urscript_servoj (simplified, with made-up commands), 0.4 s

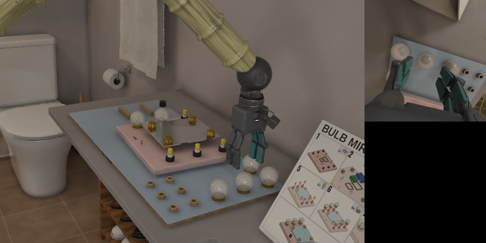R joints 138 27 -21 85 -6 -46 71, 723 -654 110, -1 1 -100, -99 17 1, 66. Torso joints 568. Camera -125 -1363 652, 61 70 -38, 76 -65 4
servoj([2.4031, 0.4758, -0.3608, 1.4911, -0.1098, -0.8114, 1.2366])
rq_move(106)
set_torso([0.568])

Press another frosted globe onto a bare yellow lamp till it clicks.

servoj([2.3883, 0.4885, -0.3655, 1.4857, -0.1100, -0.7897, 1.2293])
